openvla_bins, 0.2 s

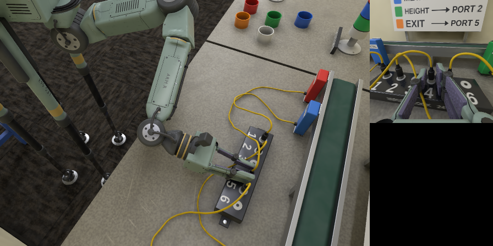R 148 117 610, 93 37 -1, -32 79 -52, 21. Camera 634, -1 -55 -83

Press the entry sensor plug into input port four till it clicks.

128 128 128 128 128 128 55
